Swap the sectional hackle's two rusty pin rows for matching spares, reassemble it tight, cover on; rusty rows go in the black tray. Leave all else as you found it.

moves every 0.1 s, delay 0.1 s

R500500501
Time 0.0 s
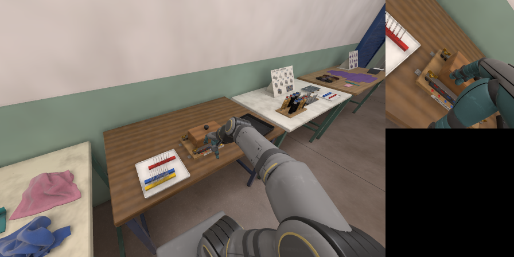C538 R518617352500600500456500590081t513490603i518589604m503590605e537559253 E474538

B501497500
B502491501
B504481502
B507472503
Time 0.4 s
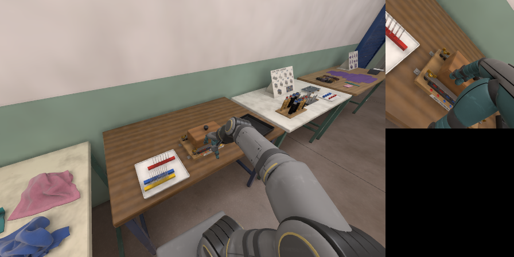C538 R518617353500600500456500590081t513490603i518589604m503590605e537559254 E474538

B509462503
B511454504
B513446505
B515441506
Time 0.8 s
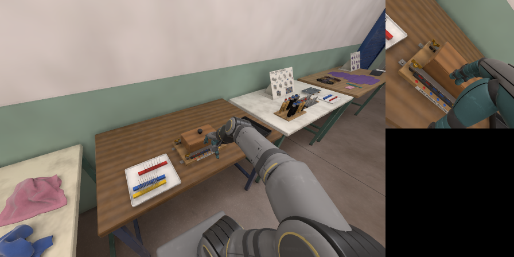C538 R518617353500600500456500590081t513490603i518589604m503590605e537559254 E474538

B516436506
B516432507
B517429507
B517428507
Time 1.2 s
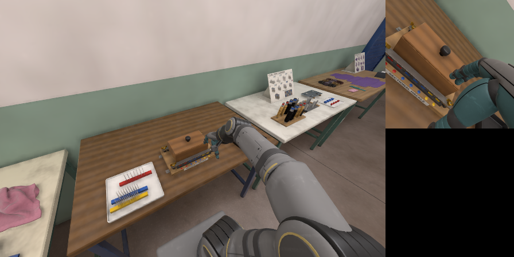C538 R518617353500600500456500590081t513490603i518589604m503590605e537559253 E474538

B517429507
B516430507
B516433506
B515438506
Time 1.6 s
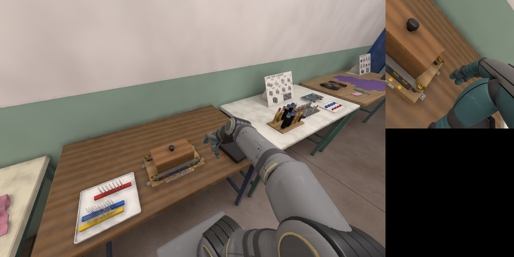C538 R518617353500600500456500590081t513490603i518589604m503590605e536559253 E474538

B514444505
B512451505
B510459504
B508467503
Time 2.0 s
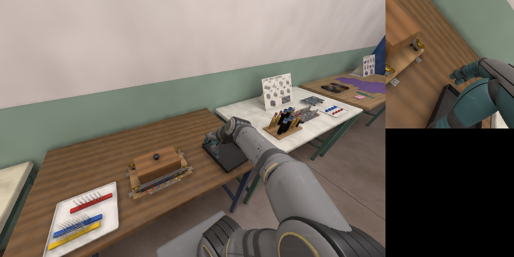C539 R518617352500600500456500590081t513490603i518589604m503590605e536559253 E474538

B505476502
B503486501
hold
hold
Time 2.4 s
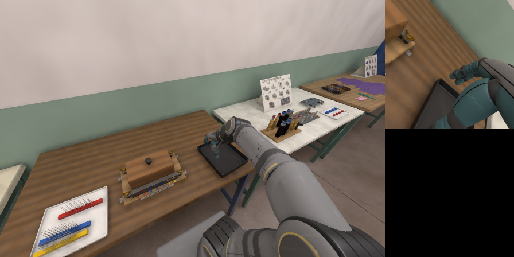C538 R518617352500600500456500590081t513490603i518589604m503590605e536559253 E474538

hold
hold
hold
R483499501500502500500t500504501i500496501m500496500
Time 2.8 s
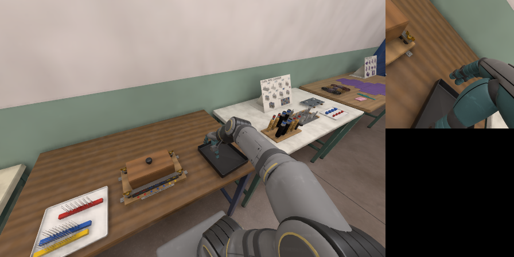C538 R518617353500600500456500590081t513490603i518589604m503590605e537559253 E474538

R464498500500505500500t500510501i500490501m500490500
R443497500500507500500t500511501i500488501m500488500
R432497499500509500500t500513500i500488500m500488500
R425497500500510500500t500511500i500489500m500488500
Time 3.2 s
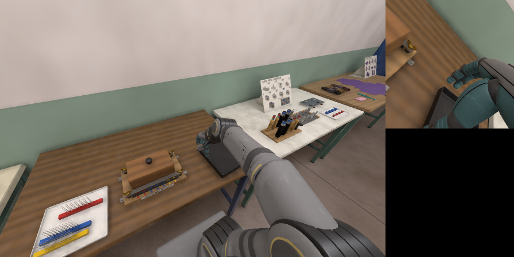C538 R502616352500600500462500593063t513501605i518576606m503578605e532558254 E474538

R423496500500510500500t500505500i500498500m500498500
R422497500500510501500t501523498i500485499m500491499
R422496499500510501500t500504500i500497500m500496500
R422496499500511501500t501518497i500488498m500492499
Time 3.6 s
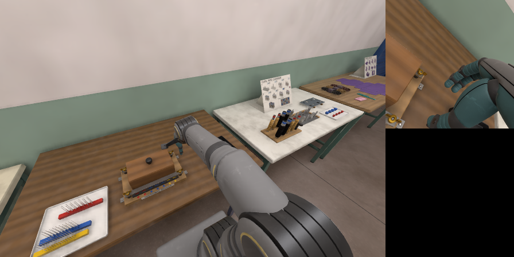C538 R476615352501600500474500596036t513518604i518564605m503568605e523555260 E474538

R423496499500510501500t500493500i500504500m500500501
R427497499500510501500m500501500
R436499499500509501500
R455509500
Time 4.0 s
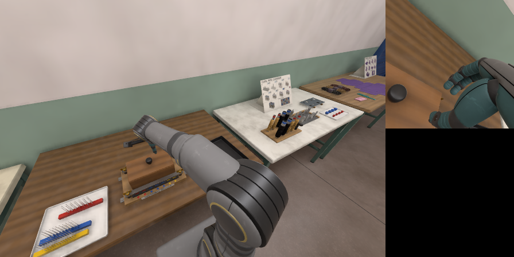C538 R451614351501600499485501599042t513513604i518567605m503568605e514555274 E474538

R474519500
R490518500500501501500
R497510500
hold
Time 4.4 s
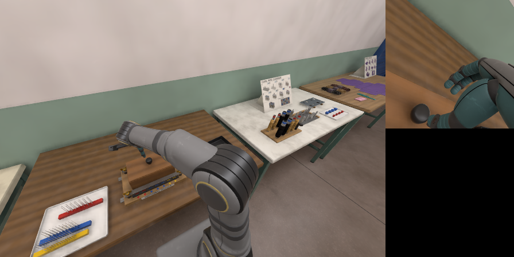C538 R444619351500600499488501599044t513511604i518568605m503568605e511556279 E474538

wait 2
R501500501
hold
R501500502
hold
R501500502
hold
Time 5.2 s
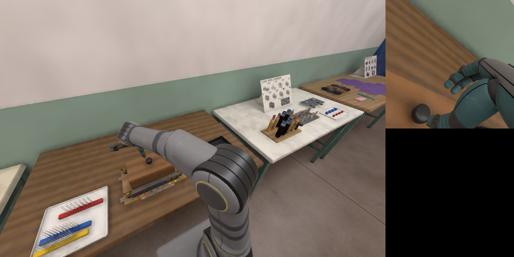C538 R444619351500600499488501599044t513511604i518568605m503568605e511556279 E474538

hold
R502512499501500500500t500502500i500499500
R503525498t500512499i500493499m500496500
R503532498t500502500i500498500m500498500
R502531499t500510499i500494500m500496500
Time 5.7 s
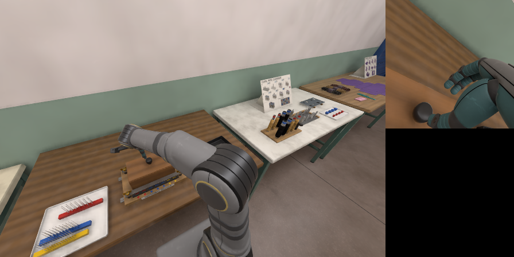C538 R444624351500600500488500599036t513517604i518564605m503566605e510556280 E474538

R502527500t500496500i500501500m500499500
R501523500i500501500
R501516500
hold
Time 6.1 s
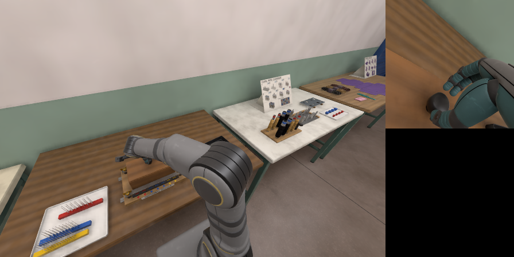C538 R445634351500600500488500599036t513515604i518564605m503565605e509556282 E474538

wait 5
R500499500
hold
hold
Rt500504500i500495500m500495500
hold
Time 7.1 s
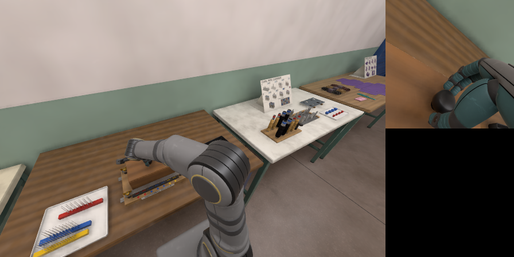C538 R445635350500600500488500599038t513514604i518565605m504565605e509556282 E474538

Rt500504500i500495500
Rt500504500i500495500m500495500
Ri500495500
Rt500503500i500495500m500495500
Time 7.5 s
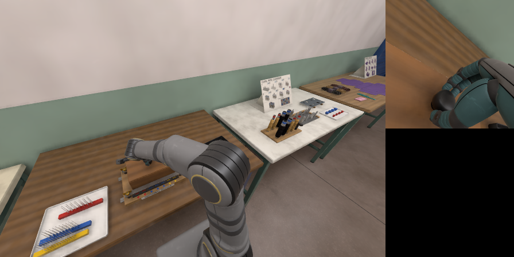C538 R445635350500600500488500599027t513518604i518558605m504558605e509556282 E474538

Rt500499500i500499500m500501500
Rt500510498i500493498m500497499
Rt502521494i499487495m500494497
Rt503529490i499481493m500490496
R501493501t502521494i499487496m500494498
R501481501t501518495
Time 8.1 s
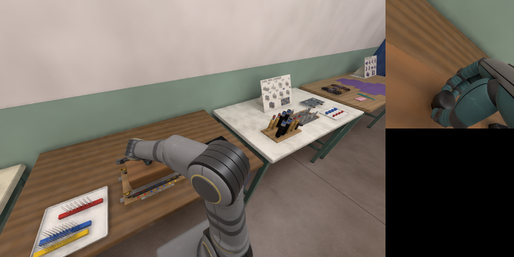C538 R445635350500600500488500599023t513521604i518556605m503556604e509556282 E474538

R501466501t501519494
R500455501t502522493i499485495m501493498
R503451504t502525491i499483494m501492497
R508452511t503526490i499482493
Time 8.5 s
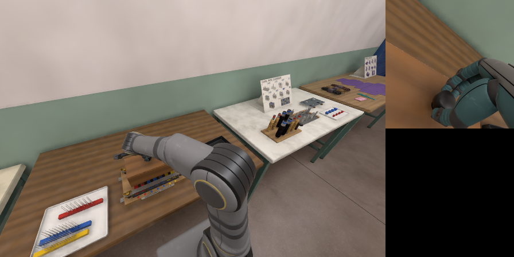C538 R445624351500600500488500599023t513521604i517556605m503556605e511555278 E474538

R517462524t503528489i499480493m501489496
R527478538
R534492550
R538500555
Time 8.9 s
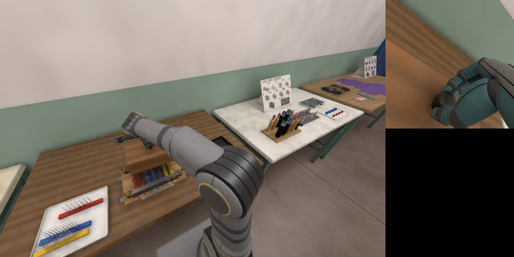C538 R451612359500600500488500599022t513521604i516556605m504556605e512555280 E474538

R539502556
R539502556
R539501556
R539501556
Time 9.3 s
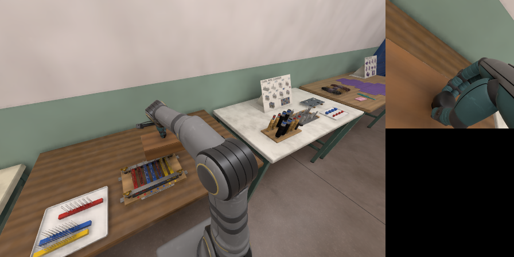C538 R464613378500600500488500599022t513521604i516556605m504556605e512557288 E474538

R539501556
R539502555
R539502555
R539504555t501529489
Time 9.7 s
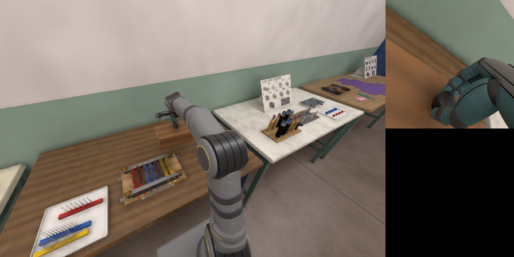C539 R477614397500600500488500599022t513521604i516556605m504556605e513563301 E474538

R537511553
R534523549
R529534542
R525542536
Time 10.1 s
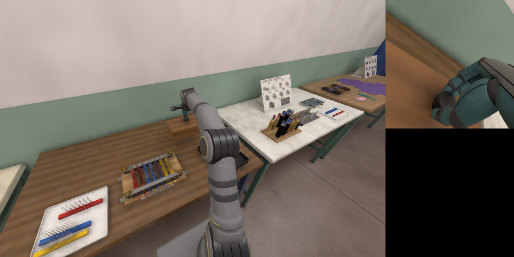C539 R490619415500600500488500599022t512521604i516556605m504556605e515573315 E474538

R518544527
R512544517
R505538508
R502531502
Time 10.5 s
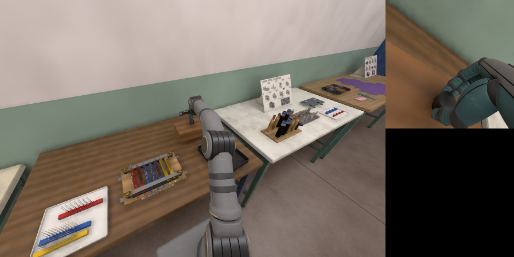C539 R496634424500600500488500599022t512521604i516556605m504556605e517581322 E474538

R500523500
R500518499
R500512499
hold
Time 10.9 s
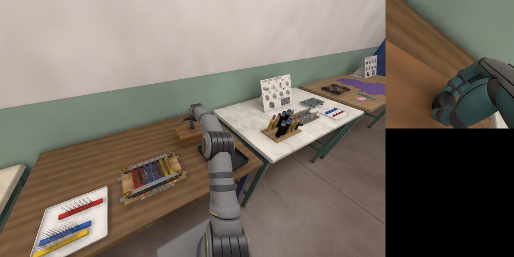C539 R496643424500600500488500599022t512521604i516556605m504556605e517582323 E474538

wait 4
R500500499
hold
hold
hold
Rt501522493i501485495m500492497
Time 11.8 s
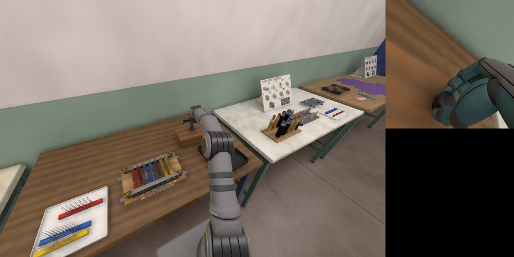C539 R496644424500600501488499599023t512520604i517556605m503556605e517582323 E474538

Rt500508498i501495499m500497499
R500499500t500499500i500501500m500501500
R500497500t500499500i499502500m500501500
R500491500t500499500i499502500m500502500
R500483500t500498500i499502500m500502500
R500478500t500495500i499505500m500505500
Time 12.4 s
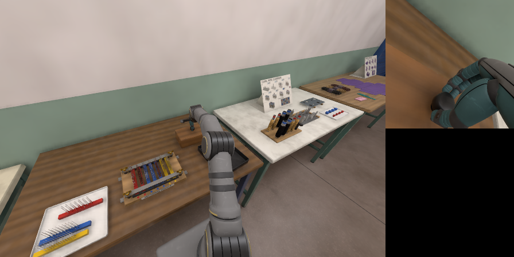C539 R496641424500600500488500599028t512518604i516558605m503559605e517581322 E474538

R500478500t500493500i501508500m500508500
R500485500t500495500
Rm500504500
hold
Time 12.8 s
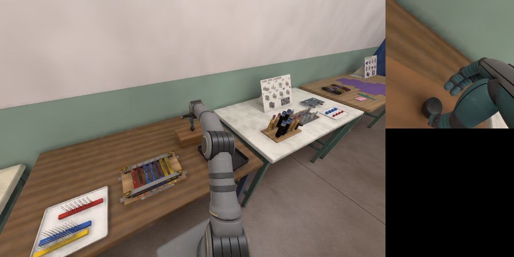C539 R496636424500600501488499599041t512512604i517566605m503566605e517580322 E474538

Ri501500500
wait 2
Rt500498501i499504501m500496498
Rt501491501i498511501m500482490
Rt500484500i496518499m501472474
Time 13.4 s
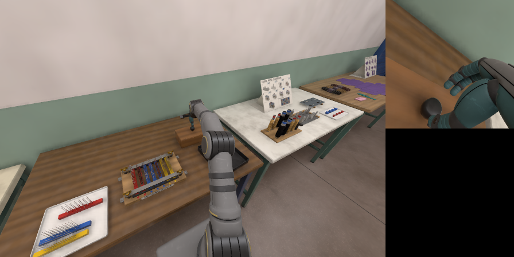C539 R496636424500600501488499599044t512509605i517571606m503560602e517580322 E474538

Rt501481498i496518497m502476466
Rm501487471
Rt500492498m501499484
Rm500499492
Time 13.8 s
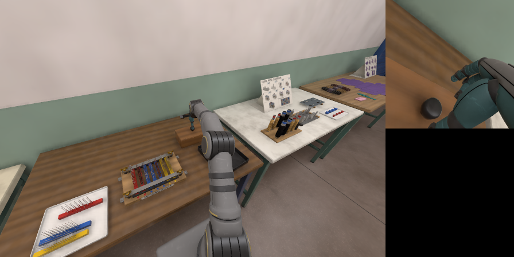C539 R496636424500600501488499599059t513491603i513588604m505537567e517580322 E474538

Rm500500496
Rt500499500
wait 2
R497499484t500506502i500495502
R493500465t500513502i500487502
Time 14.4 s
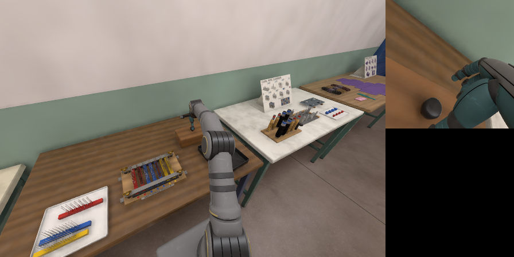C539 R496636424500600501488499599061t513489603i513589604m505537563e517579321 E474538

R489499443t500516501i500483501
R487500431
R486500424t500508499i500490499
R485501422t500510500i500494500
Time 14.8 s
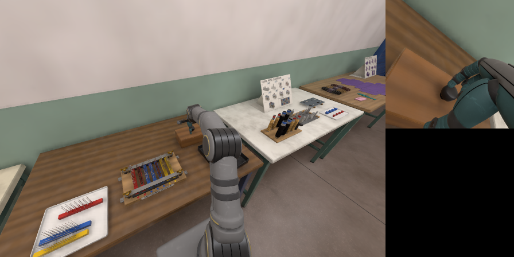C538 R492636405500600501488499599036t513505605i513571605m505537563e516564304 E474538

R485501422t500506500i500494500
R484501422t500504500i500496500
R485501422t500503500
R486502424t500502500i500497500m500500499
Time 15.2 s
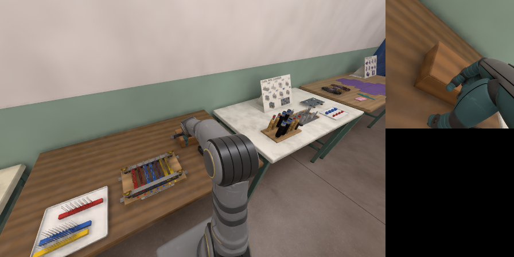C538 R487636379500600502488498599026t513512605i513565605m505537563e516556282 E474538

R490508432t501511498i501488498m500500498
R494516443t500503500i500498500m500500499
R498525463t500499500i500503501
R500530480i499506501m500500501
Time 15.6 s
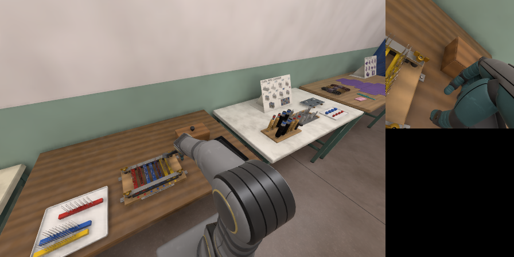C538 R483639356500600501488499599017t513518604i514559604m505537561e518554267 E474538

R500523494
R500513499
hold
hold
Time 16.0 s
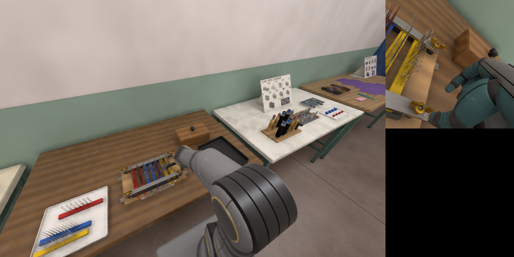C538 R484646353500600501488499599023t513515604i513563605m505537562e517554269 E474538

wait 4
R500499502
hold
hold
R501500501
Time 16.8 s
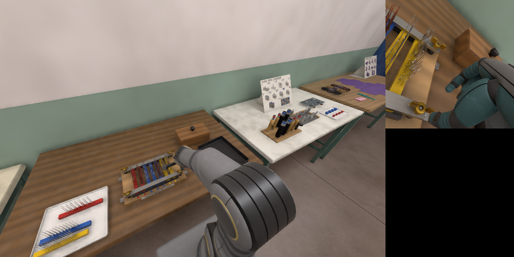C538 R484646353500600501488499599023t513515604i513563605m505537562e517554269 E474538

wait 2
R500507501
R500514501
R500519501
R501518501
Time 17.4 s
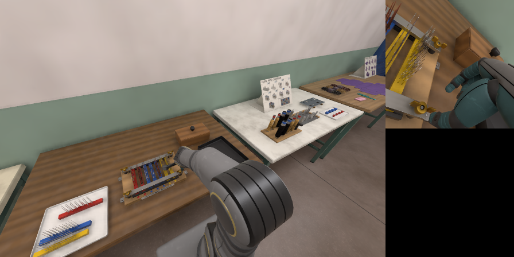C538 R484649353500600501488499599023t513515604i513564605m505537562e516554272 E474538

R502512504
R504506508
R503501511
R501499513
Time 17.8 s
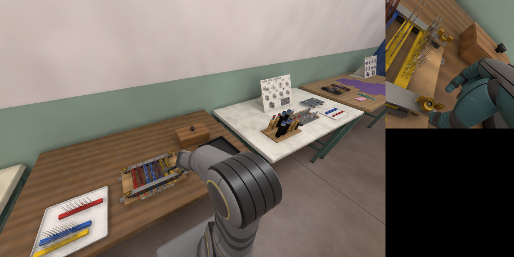C538 R484653354500600500488500599023t513515604i513564605m505537562e516555276 E474538

R498499512
R495499512
R492500512t500504500
R488500510t500505500
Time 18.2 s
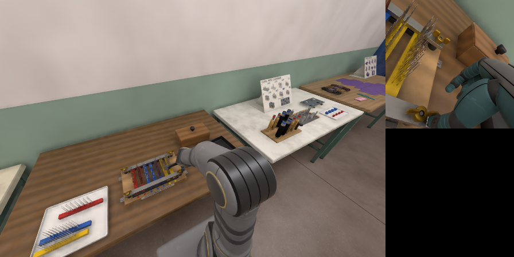C538 R484653358500600500488500599027t512511605i513564605m505537562e516555280 E474538

R484500506t501506500
R481499501t502506500
R482499493t503506500
R485499486t504504500
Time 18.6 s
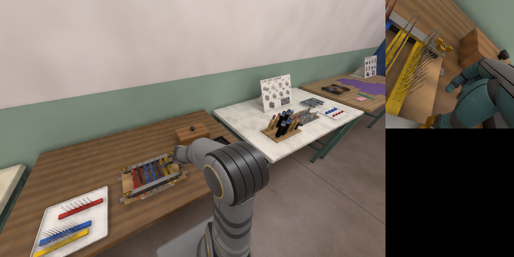C538 R478653360500600500488500599022t510515604i513564605m505537562e515556282 E474538

R491500481t505502500
R499500479t505499500
R508500481t504497500
R514500484t502495500
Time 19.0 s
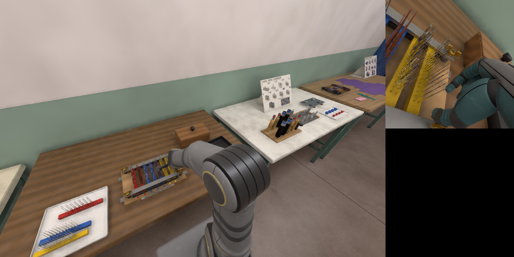C538 R476653354500600501488499599016t514521604i513564605m505537562e515555277 E474538

R519500492t500493500
R521500499t499493501
R520500508t497494501
R517500514t496495500
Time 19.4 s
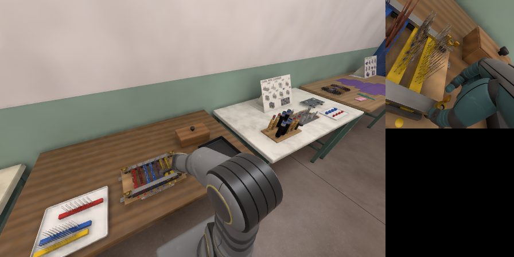C538 R482653351500600501488499599022t517516604i513564605m505537562e516554273 E474538

R510500519t495497500
R503500522t494500500
R494499521t495502500
R487499517t496505500
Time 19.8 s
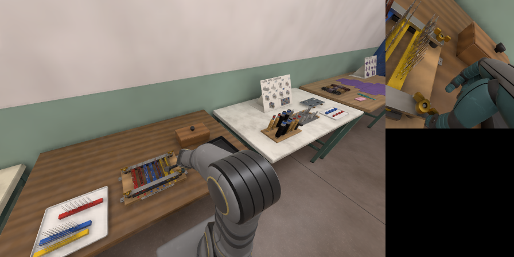C538 R485653357500600500488500599029t513509605i513564605m505537562e516555278 E474538

R481499510t498507500
R479499503t500508499
R480499495t502508499
R483499488t505506500
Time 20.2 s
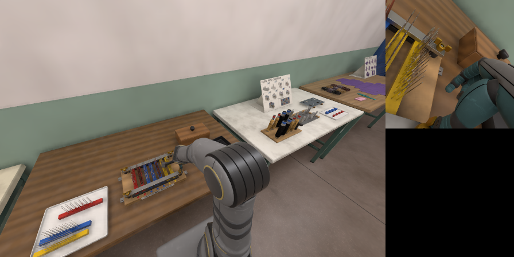C538 R479653360500600500488500599024t507513604i513564605m505537562e514556282 E474538

R489500482t506504500
R496500479t507501501
R505500480t506498501
R513500483t505495501
